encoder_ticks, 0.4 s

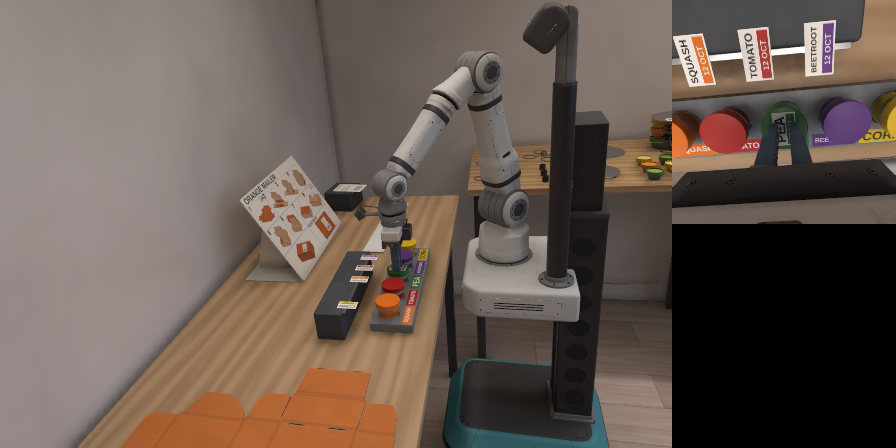R joints -46 7 126 0 47 45, 327 274 78, 0 0 -100, 2 -100 0, 13. Torso joints 414. Base. Camera 47 1439 730, 32 -86 -39, -95 -29 -13
1527,2127,3482,2046,2583,2555,13,414,0,0,2048

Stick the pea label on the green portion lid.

1530,2118,3471,2046,2604,2552,13,413,0,0,2048
